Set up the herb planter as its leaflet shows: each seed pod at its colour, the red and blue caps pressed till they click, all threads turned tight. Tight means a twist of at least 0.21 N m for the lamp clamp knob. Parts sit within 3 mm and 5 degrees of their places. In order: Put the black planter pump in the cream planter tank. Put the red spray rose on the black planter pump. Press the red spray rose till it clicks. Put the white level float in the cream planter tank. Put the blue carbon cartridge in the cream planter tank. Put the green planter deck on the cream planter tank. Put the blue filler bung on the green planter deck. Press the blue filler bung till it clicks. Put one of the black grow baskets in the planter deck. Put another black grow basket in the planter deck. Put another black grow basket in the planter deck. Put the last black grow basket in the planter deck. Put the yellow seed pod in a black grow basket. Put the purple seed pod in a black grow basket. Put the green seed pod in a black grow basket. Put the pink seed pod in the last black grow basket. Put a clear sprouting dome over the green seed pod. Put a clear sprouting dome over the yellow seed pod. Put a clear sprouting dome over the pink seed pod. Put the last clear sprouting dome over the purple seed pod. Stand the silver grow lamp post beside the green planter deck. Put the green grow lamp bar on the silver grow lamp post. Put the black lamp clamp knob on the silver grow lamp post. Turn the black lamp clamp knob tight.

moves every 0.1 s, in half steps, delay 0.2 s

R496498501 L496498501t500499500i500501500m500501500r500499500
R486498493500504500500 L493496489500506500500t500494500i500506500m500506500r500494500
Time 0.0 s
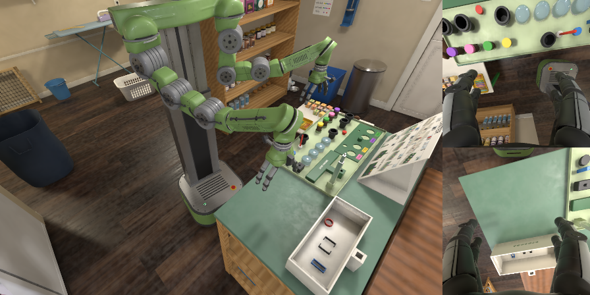C544 R538657373500600500585500553126t518426647i518574647m482574647r482426647e478614418 L613657504500600500415500447126t518574647i518426647m482426647r482574647e539616512

R468498479500508500500 L487492470500514500500t500488500i500512500m500512500r500488500e495504489
R445498459500514500500 L478500450500524500500t500489500i500511500m500511500r500489500e492516483
R426500446500520500500 L470514433500532500500t500491500i500511500m500511500r500489500e487526478
R414500440500522500500 L468526423500538500500t500494500i500511500m500511500r500489500e484526477
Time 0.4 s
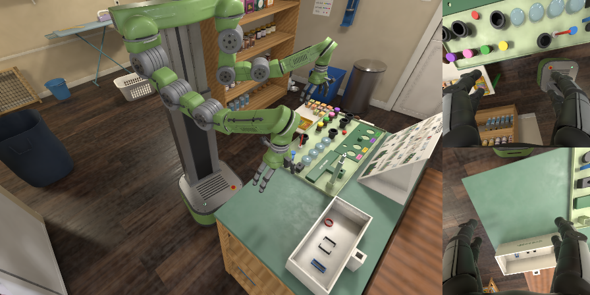C544 R532657368500600500588500548126t518426647i518574647m482574647r482426647e475616416 L611657498500600500410500456110t518563647i518437647m482437647r482563647e538618510

R408500442500524500500 L469528423500538500500t500495500i500511500m500511500r500489500e484522477
R405500446500524500500 L470530425500538500500t500495500i500511500m500511500r500489500e486520477
R402500449500524500500 L470528425498538500500t500493500i500511500m500511500r500489500e489522478
R399500454500526500500 L468528425498538500500t500492500i500511500m500511500r500489500e491516478
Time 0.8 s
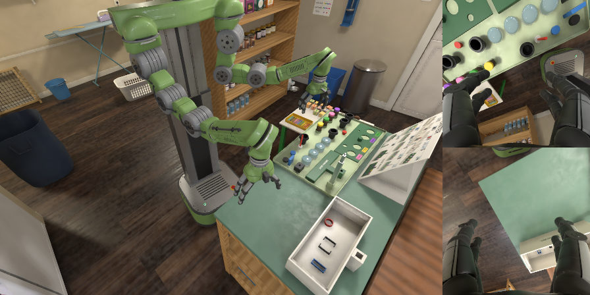C544 R510657354500600500596500529126t518426647i518574647m482574647r482426647e465619411 L604664479500600501401500487087t518554647i518452647m482452647r482548647e535622505

R398502458500526502500 L468528423498538500500t500492500i500512500m500512500r500489500e491512478
R396502461500524502500 L469530423498538499500t500492500i500512500m500512500r500488500
R395504465500524500500 L470530425498538499500t500491500i500512500m500512500r500488500
R392504470500524500500 L470528425500540500500t500491500i500512500m500512500r500488500
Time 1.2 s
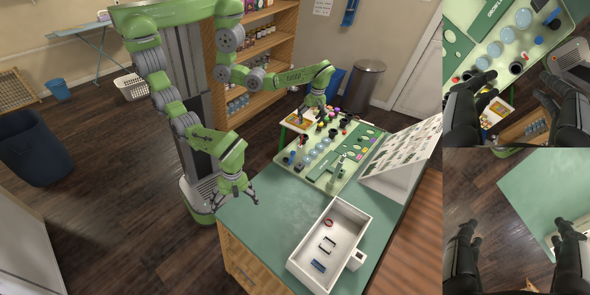C544 R488658344500600500599500511126t518426647i518574647m482574647r482426647e453621408 L598671462500600501401500516062t518544647i518466647m482466647r482535647e533626500

R391504474500524502500 L469528423500540500500t500489500i500513500m500513500r500487500
R391504481500524502500 L469528423498538499500t500488500i500506500m500506500r500494500
R390504487500524502500 L470528427498538499500t500487500i500506500m500506500r500494500
R389504493500526502500 L470532427498538500500t500487500
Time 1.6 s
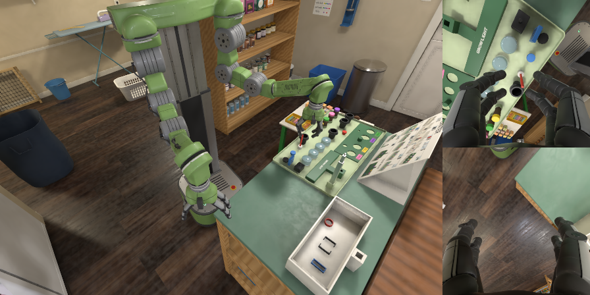C544 R468659339501600500600499495126t518426647i518574647m482574647r482426647e441624407 L592676447500600501409500541038t518532647i518477647m482477647r482523647e532628493

R390506497500526500500 L471536429498538500500t500495498i500511497m500511497r500489497
R391508501500524500500 L475544438498536499500t500485494i500524490m500524490r500475490
R390508505500524502500 L482552449498534499500t500495498i500505498m500505498r500495498
R392508511500524502500 L488550468498526500500t500501502i500492503m500492503r500508503
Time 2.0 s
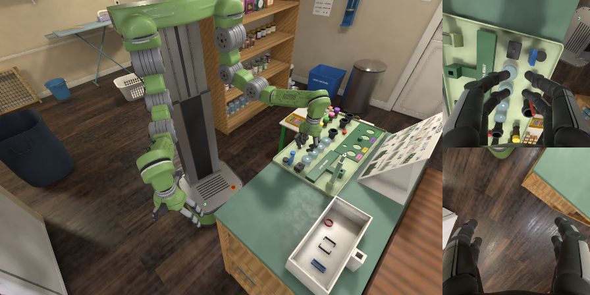C544 R441661338501600500596499474126t518426647i518574647m482574647r482426647e430626409 L586686430500600501426500567005t518515644i518494642m482493642r482506642e532631486

R393508517500524502500 L495542489498514500500i500486505
R393508525500526502500 L498526500
R394508529500526502500 Lm500497501
R395510535500524500500 L501500504
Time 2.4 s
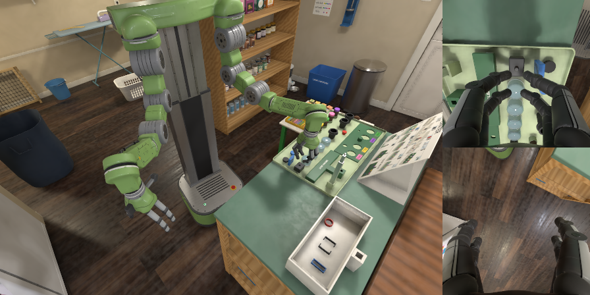C544 R420663341500600500591500458126t518426647i518574647m482574647r482426647e420628413 L585694427500600501433499574021t518519647i518482646m482483646r482518646e533633484

R398510538502524500500 Lr500501500
R401512544502524501500
R404512547500524502500
R406514553500526502500
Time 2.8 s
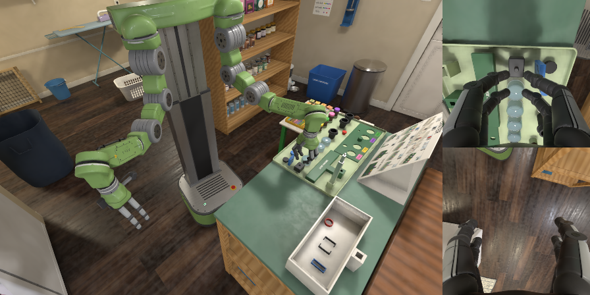C544 R397665349501600500581499442126t518426647i518574647m482574647r482426647e411630419 L585694427500600500433500574022t518519647i518481646m482482647r482519647e533634484

R407514559500526502500
R411516566500524502500
R416516569502524501500
R420516572502524501500
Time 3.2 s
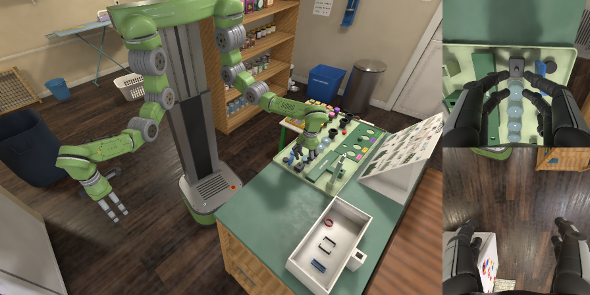C544 R377669361501600500569499428126t518426647i518574647m482574647r482426647e405634428 L585694427500600500433500574022t518519647i518481646m482482647r482519647e533634484

R423516576500524502500
R430518578500524500500
R439518580500524500500
R451516569502520501500
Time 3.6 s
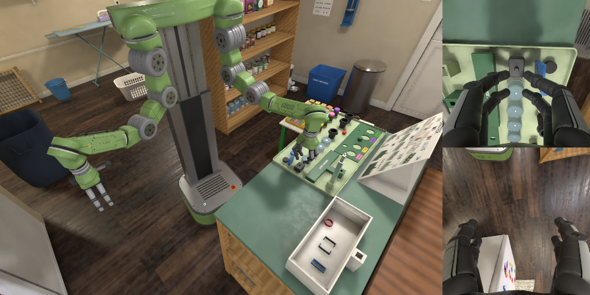C544 R360673377501600499554499416126t518426647i518574647m482574647r482426647e401638436 L585694427500600500433500574022t518519647i518481646m482482647r482519647e533634484

R465512553502514501500
R481506531
R493502514
R499500504500502500500
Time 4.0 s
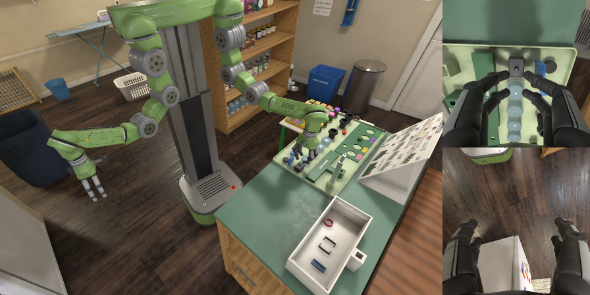C544 R352675389501600500545500411126t518426647i518574647m482574647r482426647e400640442 L585694427500600500433500574022t518519647i518481646m482482647r482519647e533634484

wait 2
R500498502
hold
R500496502 L499498504
hold
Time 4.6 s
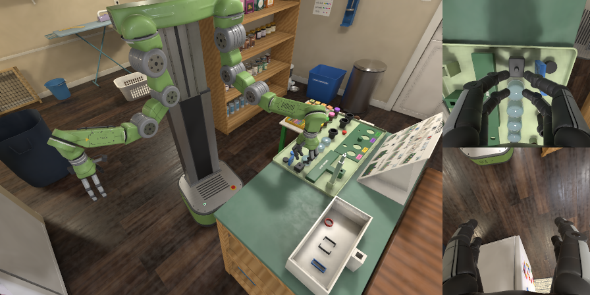C544 R352676389501600500544500410126t518426647i518574647m482574647r482426647e400640442 L585694427500600500433500574022t518519647i518481646m482482647r482519647e533634484

R501498504
hold
hold
L502506501
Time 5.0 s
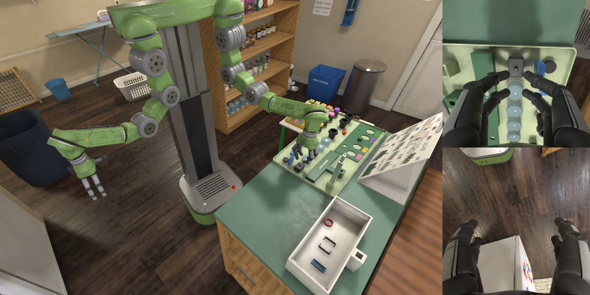C544 R352675389501600500544500410126t518426647i518574647m482574647r482426647e400640442 L584694427500600500433500574022t518519647i518481646m482482647r482519647e532634484

L502516501
L502522501
L500526502
L500524502
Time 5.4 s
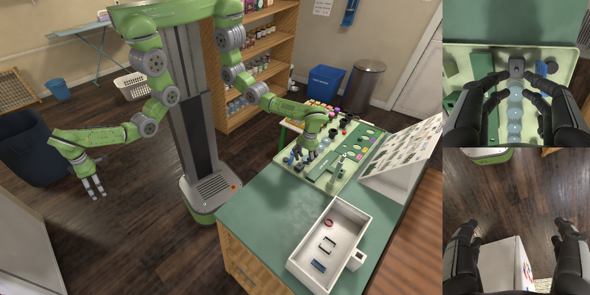C544 R352675389501600500544500410126t518426647i518574647m482574647r482426647e400640442 L585698427500600501433500574022t518519647i518481646m482482647r482519647e533635484

L500520502
hold
hold
L499500502
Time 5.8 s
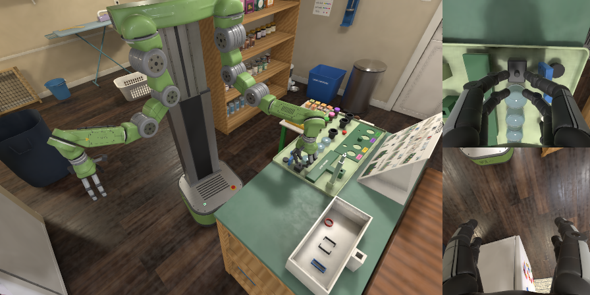C544 R352675389501600500544500410126t518426647i518574647m482574647r482426647e400640442 L585702427500600500433500574022t518519647i518481646m482482647r482519647e533636484

hold
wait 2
Lt500495500i500504500m500505500r500495500
hold
Lt500495500i500504500m500506500r500495500
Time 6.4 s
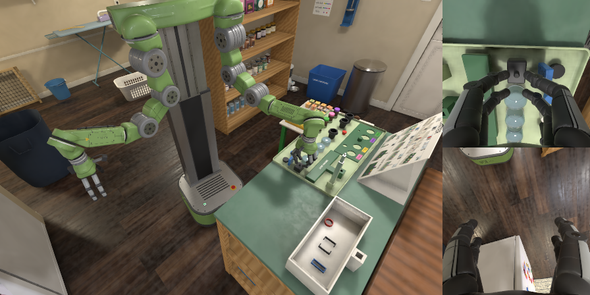C544 R352675389501600500544500410126t518426647i518574647m482574647r482426647e400640442 L585702427500600500433500574022t518519647i518481646m482482647r482519647e533636484

Lt500499500i500504500m500506500r500495500
Li500504501m500506500r500495500
Li500504501m500506500r500495500
Li500505500m500506500r500495500
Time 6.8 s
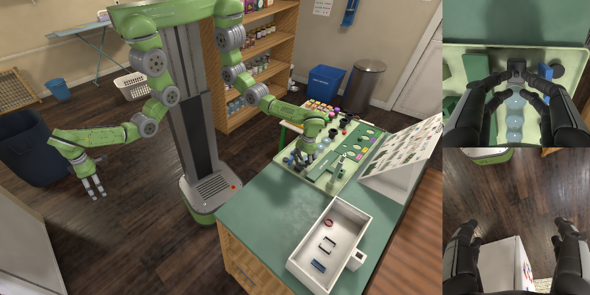C544 R352675389501600500544500410126t518426647i518574647m482574647r482426647e400640442 L585702427500600500433500574013t518515647i518486646m482489647r482513647e533636484

L500500502i500506500r500495500
Lt500496499i500505498m500505498r500496498
L499500504500502500500t500489496i500514493m500514493r500487493
L499500504t500484492i500523487m500522486r500478487
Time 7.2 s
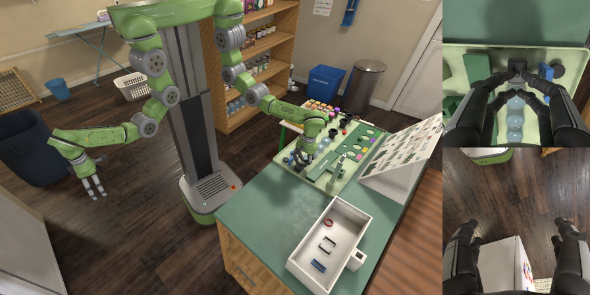C544 R352675389501600500544500410126t518426647i518574647m482574647r482426647e400640442 L585701427500600500433500574008t518514647i518490647m482494647r482508647e533636484

Lt500483492i500525486m500524485r500476486
Lt500483492i500525486m500524485
Lm500524486
hold
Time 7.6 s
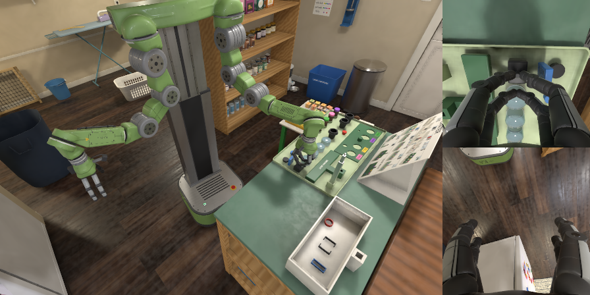C544 R352675389501600500544500410126t518426647i518574647m482574647r482426647e400640442 L585702427500600500433500575004t518512646i518492646m482496646r482506645e533636484

Lt500486494i500521489m500520489r500480490
Lt500492497i500514494m500513494r500487494
Lt500493497i500511495m500510495r500490495
hold
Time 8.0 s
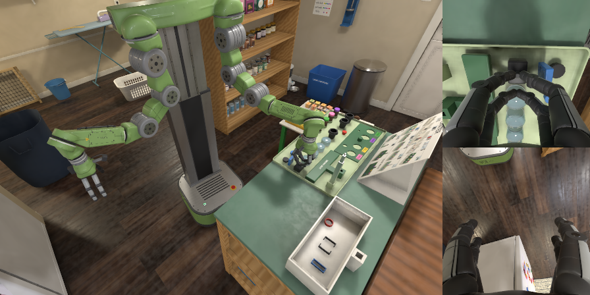C544 R352675389501600500544500410126t518426647i518574647m482574647r482426647e400640442 L585702427500600500433500575005t518512646i518492646m482496646r482506646e533636484

hold
L499478504500498500500
L500456508500494500500
L498436517498490500500t500491497i500513494m500512494r500488495
L496430528500488500500t500489496i500515493m500515493r500485494
